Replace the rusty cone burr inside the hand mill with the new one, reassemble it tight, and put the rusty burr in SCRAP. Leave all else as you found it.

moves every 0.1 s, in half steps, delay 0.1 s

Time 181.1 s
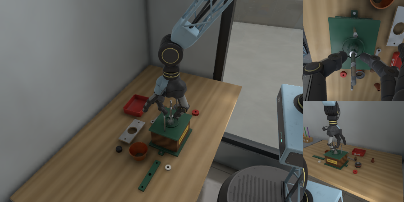C539 R512647417499600500412499548035t500470676i530610669m500528678r470612667e594494405

R500426500t500489500i500512491m500511500r500509493
R499428501t500488500i500509493m500512500r500506495
R500432500t500490500m500509500r500504497
R503452511499502499500
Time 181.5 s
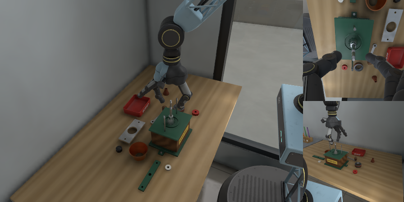C539 R512632418499600500412499548061t500458676i530624658m500541678r470623658e603490404

R507484527499504499500
R513522552499508499500r500501499
R521548573501512499500
R525562589501514499500
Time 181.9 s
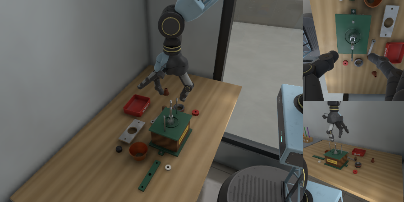C539 R514631424500600500414500551069t500453676i530624657m500545678r470624657e603491407

R527566593500516500500
R525568594500516500500
R528566594500516500500
R525568592501514501500
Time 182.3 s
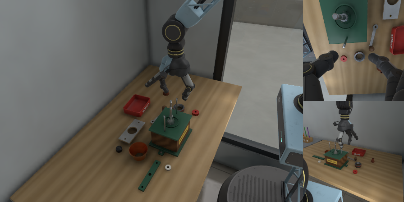C539 R519644443500600500420501560069t500453676i530624657m500545678r470625657e595494414

R525572589501514501500
R521584576501512501500
R518596559500510500500
R510592538
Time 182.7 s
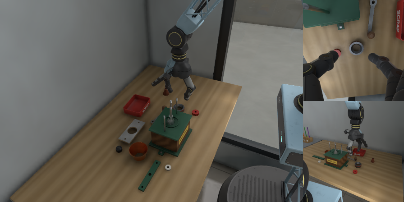C539 R524660459500600499426500567069t500453676i530624657m500545678r470625657e584501424

R506576520503504500500
R501548507
R501522499501500501500
R501506499
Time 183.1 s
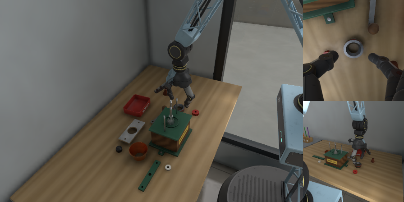C539 R525674463500600500428500569069t500453676i530624657m500545678r470625657e576507429

hold
hold
R500512500
R501524501
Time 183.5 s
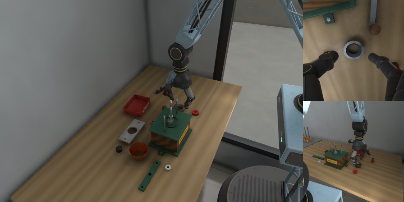C539 R525674463500600500428500569069t500453676i530624657m500545678r470625657e576507429

R501534501
R500534500
R500532500
R500526500
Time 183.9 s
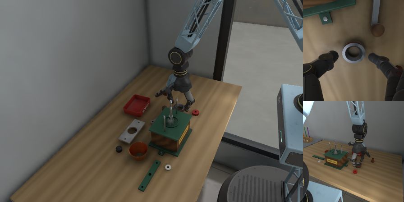C539 R525680463500600500427500569069t500453676i530624657m500545678r470625657e572511432

R500516500
hold
hold
R500498500
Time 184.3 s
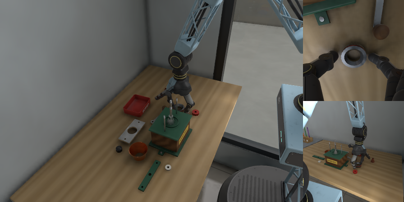C539 R525683463500600500427500569069t500453676i530624657m500545678r470625657e571512433

hold
Rt500504500m500496500
Rt500505500m500495500
Rt500505500m500495500
Rt500505500m500495500
Rt500505500m500495500
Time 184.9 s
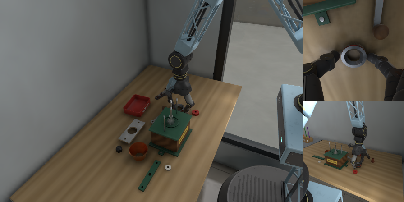C539 R525683463500600500428500569060t500457676i530624657m500541678r470625657e571512433

Rt500505500m500495500
Rt500505500m500500499
Rt500503499m500495499r500499501
Rt500506499i500497502m500489498r500496503
Rt500509498i500493506m500483497r500493506
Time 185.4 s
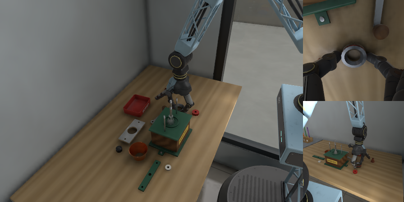C539 R525683463500600500428500569054t500461676i530623658m500538678r470623658e571512433

R500486500i500493506m500483496r500493506
R500460500t500511497i500492506m500483496r500492506
R499428496i500492506r500492506
R497402489500498500500t500511498i500492506r500492506
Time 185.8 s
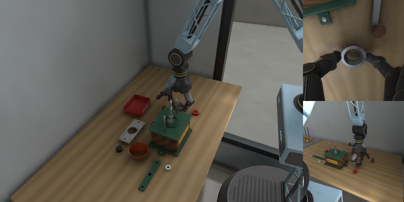C539 R525676463500600500428500569053t500461676i530614666m500537678r470614666e575508430

R494390477500496500500t500510498i500492505r500492505
R491388469500494500500i500492505r500492505
R488394458501494499500
R484400445500492497500i500495503r500494503
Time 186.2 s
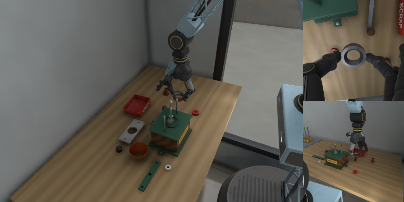C539 R523654457499600500425499567053t500461676i530605672m500537678r470605672e590498420

R481406434499490499500
R479414427499488499500i500496502r500495502
R478420420500486500500r500495502
R475428414500484500500i500498501r500495502
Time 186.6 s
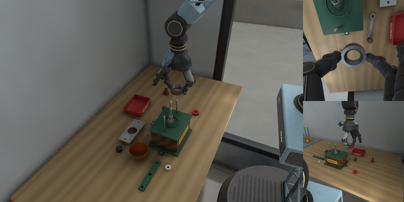C539 R519637443500600500420499560053t500461676i530600674m500537678r470598675e601492411

R475430411499486499500i500498501r500496502
R475432411499486499500
R474452413499486499500
R476486418499486499500
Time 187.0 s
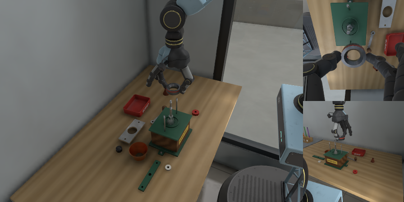C539 R514624425500600501415500552053t500461676i530599675m500537678r470595676e607489405

R482530441499490499500
R490562470
R500578492
R501582501499500501500
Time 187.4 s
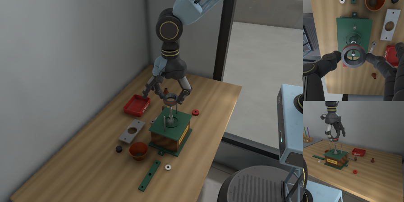C539 R512634417501600500412501548053t500461676i530599675m500537678r470595676e600492405

R501580501
R500578500
R501570501
R501552501
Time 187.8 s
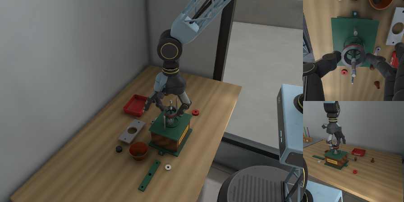C539 R512650417501600500412501548053t500461676i530599675m500537678r470595676e589496406

R500530500
R501512499
R500502500
hold
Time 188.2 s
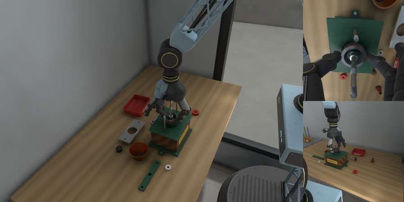C539 R512654417500600500412500548053t500461676i530599675m500537678r470595676e587497406

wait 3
R501502501
R501506501
R501510501
R500510500
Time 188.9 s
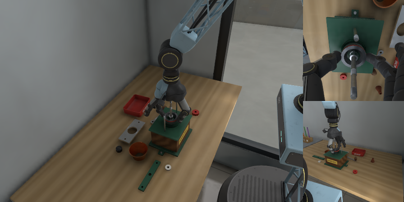C539 R512655417500600500412500548053t500461676i530599675m500537678r470595676e586498407

R501510499
R501510499
R500510500
hold
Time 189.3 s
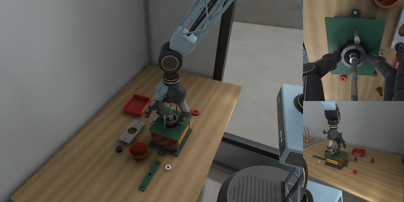C539 R512658417500600500412500548053t500461676i530599675m500537678r470595676e584499407

hold
hold
hold
R500500500t500507499i500499500m500489498
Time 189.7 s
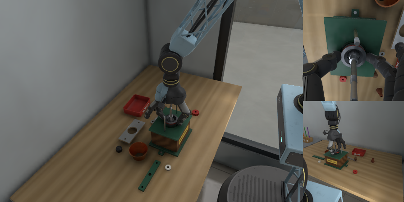C539 R512658417500600500412500548053t500461676i530599675m500537678r470595676e584499407

Rt500502500i500499500m500497500
Rt500499500i500501500m500501500
Ri500501500
Rt500499500m500501500
Rt500499500
Rt500496500m500503500
R500496500t500492500i500510494m500508500r500512494
R500476500i500518488m500507500r500519489
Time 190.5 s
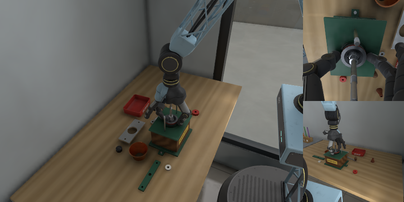C539 R512658417500600500412500548062t500456676i530600674m500542678r470597676e584499407

R500454500t500496500i500519487m500504500r500523486
R503436500i500515489r500516489
R501430501i500510492r500511491
R500426500i500506495r500506495
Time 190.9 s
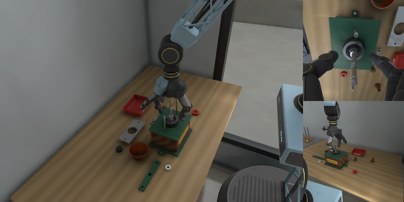C539 R512647417500600500412500548070t500453676i530621660m500546678r470618663e592495406

R500426500r500505496
R499426499i500502498
R500430500r500504496
R499438501r500502498
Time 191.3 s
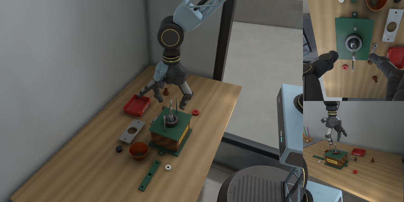C539 R512632417500600500412500548070t500453676i530624657m500546678r470623659e602491405

R497450500
R497472500r500501499
hold
hold
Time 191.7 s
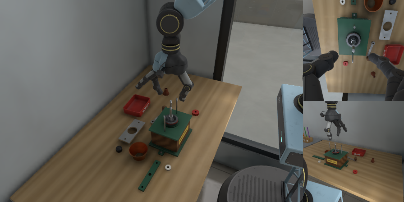C539 R512625417500600500412500548070t500453676i530624657m500546678r470624657e606490404

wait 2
Rt500497501i500499502m500502501r500498502
Rt500486504i500491508m500513503r500491508
Rt500470504i500479515m500528503r500479515
Rt500462500i500471518m500533500r500471518
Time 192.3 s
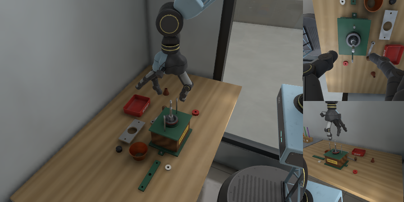C539 R512625417500600500412500548085t500445679i530620661m500554681r470620661e605490404

Ri500475514m500531497r500474514
Rr500485507
Rt500490497i500493503
Rm500503499
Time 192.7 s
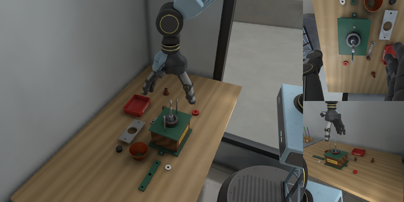C539 R512625417500600500412500548152t500412678i530592677m500589679r470592678e605490404

hold
R493494501t500502499i500496500m500498499r500496500
R479484504t500507499i500493500m500494499r500492500
R458488509t500509500i500491500m500491500r500490500
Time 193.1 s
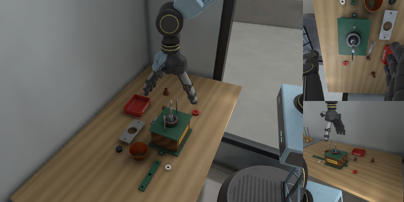C539 R511625417500600500412500548152t500410677i530588678m500588678r470588678e605490404

R432508515t500510500i500490500m500490500r500490500
R413530518t500509500i500490500m500490500r500490500
R403542519t500508500i500490500m500489500r500490500
R404550518t500507500i500490500m500489500r500490500
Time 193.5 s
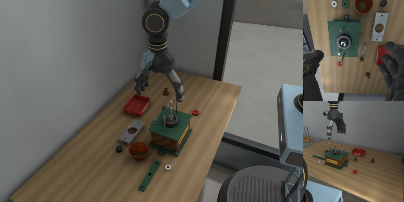C539 R497627420501600500412501548130t500421677i530575679m500575678r470575678e590496407

R407560518t500506500i500489500m500489500r500489500
R415574518t500506499i500489500m500489500r500489500
R425582516t500507499i500489500m500489500r500489500
R438590512t500508499i500489500m500489500r500489500
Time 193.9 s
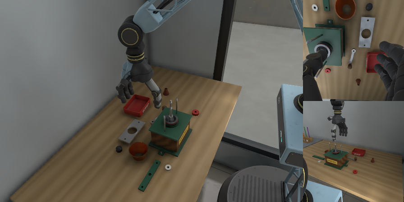C539 R477642424501600500412501548107t500430676i530560678m500560678r470560678e570507410

R449598509t500509500i500489500m500489500r500488500
R462604508500502503500t500510500i500490500m500495500r500490500
R473606507t500510500i500496500m500495500r500495500
R484596504t500510500i500496500m500496500r500497500
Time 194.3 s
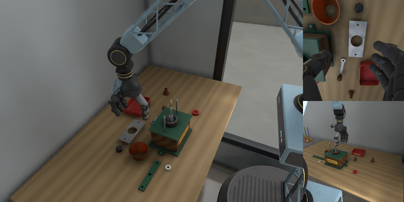C539 R469659426501600500413501549090t500438676i530549678m500551678r470549678e556519412

R494578503t500510500
R499548501t500499500m500499500r500498500
R501520501t500503500i500496500m500496500r500496500
Ri500500499m500499500r500499500
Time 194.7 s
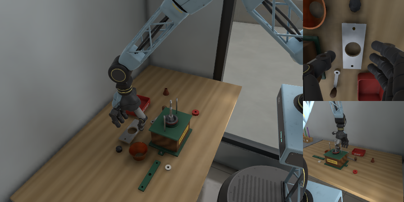C539 R467673426500600500413501549079t500446676i530547678m500548678r470547678e551525413

Rt500504500
Rt500500499i500501500
R500502500t500503499i500498500m500498499r500499499
R500514500t500503500i500500501m500501500r500501500
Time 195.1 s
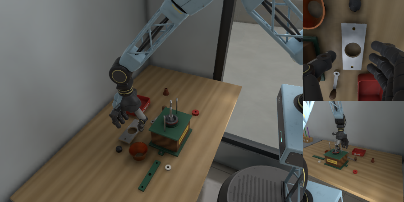C539 R467673426500600500413500549075t500448676i530546678m500546678r470546678e551525413

R503526500i500499500m500499500r500499500
R503534500i500501500m500501500r500502500
R500534500m500501500r500501500
R500532500
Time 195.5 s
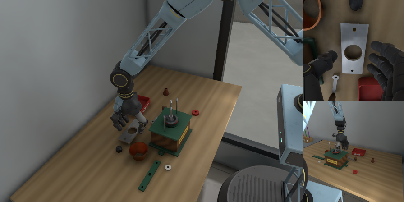C539 R468679426500600500413500549072t500451676i530546678m500546678r470547678e548528413

R500528500
hold
R500504500
hold
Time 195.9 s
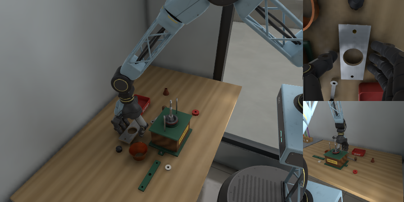C539 R468683426500600500413500549073t500451676i530547678m500547678r470547678e547530413

hold
Rt500503500i500496500m500497500r500497500
Rt500505500i500495500m500495500r500495500
Rt500505500i500495500
Rt500505500i500495500m500495500r500495500
Rt500505500i500495500m500495500r500495500
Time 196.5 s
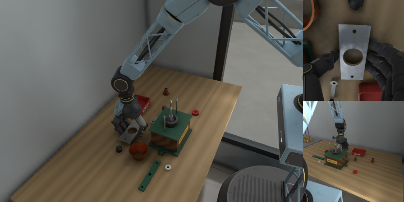C539 R468683426500600500413500549064t500455676i530541678m500542678r470542678e547530413

Rt500505500i500495500m500495500r500495500
Rt500505500i500495500m500495500r500495500
Rt500500499i500499500m500495500r500499500
Rt500506498i500497499m500497499r500497499
Rt500514497i500494499m500495499r500494499
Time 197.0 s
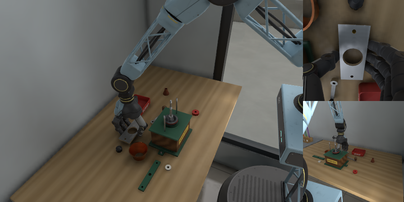C539 R468683426500600500413500549057t500457676i530538678m500537678r470538678e547530413

Rt500520495i500491498m500493498r500492498
Rt500519496m500492498
R501486501i500490498m500491498r500491498
R501464501r500490498
R503434500
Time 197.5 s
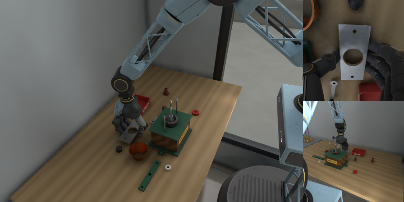C539 R468681426500600500413500549055t500460675i530537678m500538678r470538678e548528413

R507408499
R516396496
R524392495
R534396494
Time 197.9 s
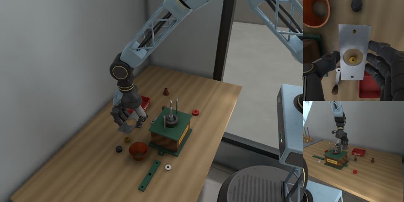C539 R470664426499600500413500549055t500460675i530537678m500538678r470538678e558517411

R544400492
R555404489
R563410487
R571418485
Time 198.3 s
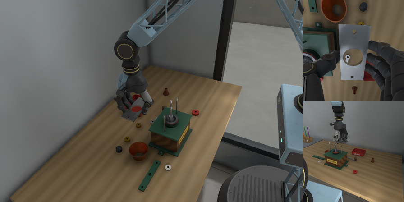C539 R479644424499600500413499549055t500460675i530537678m500538678r470538678e574505409

R578426484
R583432483
R589438483
R593458482500498497500
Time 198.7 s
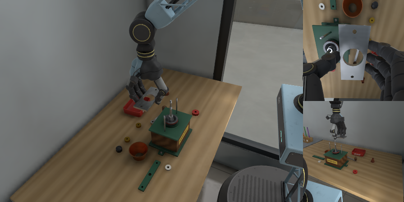C539 R495629421499600500413499549055t500460675i530537678m500538678r470538678e593494406

R592486481
R572520484
R539552491
R513564498
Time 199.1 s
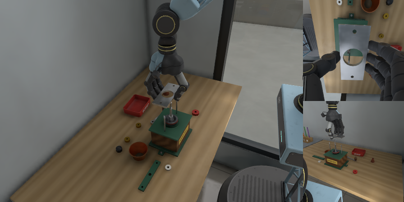C539 R511628418499600500412499548055t500460675i530537678m500538678r470538678e603491405

R500556500
R500530500
R500512500
hold
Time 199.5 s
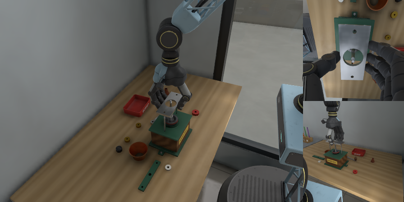C539 R512638417500600500412500548055t500460675i530537678m500538678r470538678e598492405

R500498500
hold
hold
hold
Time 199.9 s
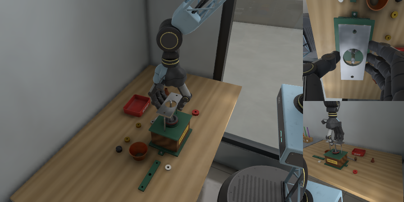C539 R512638417500600500412500548055t500460675i530537678m500538678r470538678e598492405

R500500500501502501500
R503502500500502503500
R503506500
R503510500500500503500
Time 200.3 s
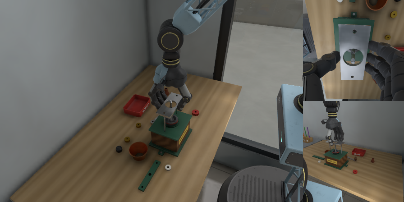C539 R512638417499600500413499549055t500460675i530537678m500538678r470538678e598492405

R500512500
R500510500
hold
hold
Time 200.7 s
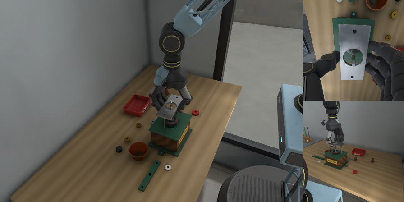C539 R512641418498600500413498549055t500460675i530537678m500538678r470538678e597493405

hold
R500524500
R500550500
R500568500
R500564500
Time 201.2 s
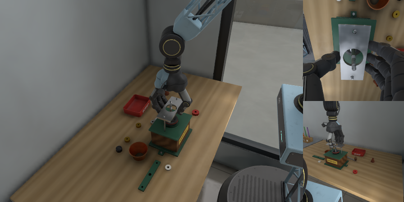C539 R512649418498600500413498549055t500460675i530537678m500538678r470538678e591495406

R503550500
R501532499500500500500
R500514500
hold
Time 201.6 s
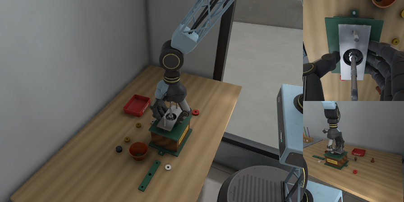C539 R512656417499600500413499549055t500460675i530537678m500538678r470538678e586498407

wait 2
Rt500509499i500495499m500495499r500495499
Rt500499500i500499500m500499500r500499500
Ri500501500m500501500r500501500
hold
Rt500500499i500501500m500501500r500501500
R500496500t500499500i500502500m500502500r500502500
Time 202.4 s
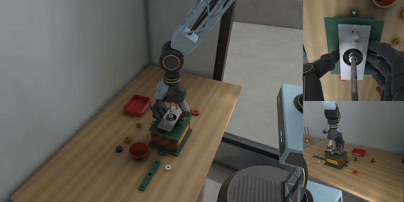C539 R512656417499600500413499549058t500457675i530539678m500539678r470539678e586498407

R500478500t500495500i500506500m500506500r500506500
R500454500t500491500i500509500m500509500r500509500
R500436500t500489500i500511500m500511500r500511500
R500430500t500488500i500512500m500511500r500511500
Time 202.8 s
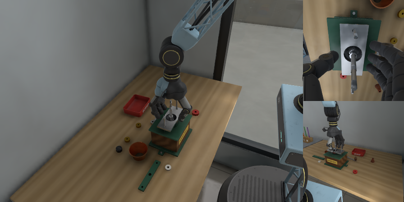C539 R512649417498600500413498549074t500450675i530547678m500547678r470547678e591495406

R500428500i500509500m500509500r500509500
R503428500
R500428500
R499432499r500501500
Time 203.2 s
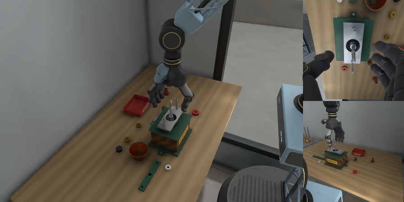C539 R512634417498600500413498549090t500443675i530555678m500556678r470556678e601491405

R490452493
R480476486
R457510472
R439534460
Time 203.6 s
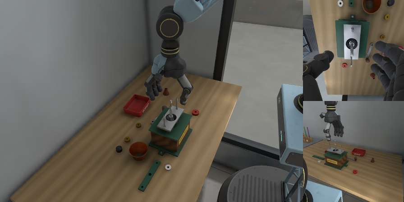C539 R508628415498600500413498549090t500442675i530556678m500556678r470556678e602491404

R422548449500500497500
R417552444
R417556444500498500500
R422564446
